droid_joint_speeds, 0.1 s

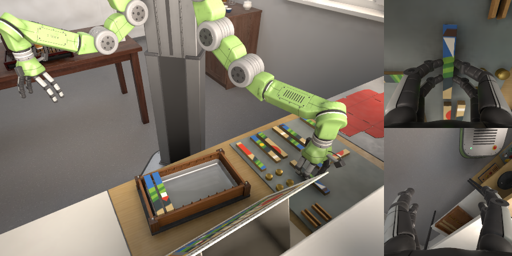R joints 35 -41 89 69 108 162 -17, 349 -385 235, 0 0 -100, 0 100 0, 126, tips 18 -74 147, 18 74 147, -18 74 147, -18 -74 147. L joints 62 17 26 44 147 105 -143, 314 633 26, 0 0 -100, 67 -74 0, 17, tips 19 17 146, 18 -16 145, -18 -17 146, -18 17 146. Torso joints 743. Base. Camera 1009 426 721, -75 -24 -61, -28 96 -3

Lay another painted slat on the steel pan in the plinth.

[0.01, 0.00, 0.00, 0.00, 0.00, 0.00, -0.01, 0.00, 0.000, 0.000, 0.000, 0.000, 0.000, 0.000, 0.000, 0.000, 0.000, 0.000, 0.000, 0.000, -0.03, -0.30, 0.46, 0.27, -0.30, 0.61, -0.09, 0.98, 0.000, 0.000, 0.000, 0.000, 0.000, 0.000, 0.000, 0.000, 0.000, 0.000, 0.000, 0.000, -0.001, 0.000, 0.000, 0.00]
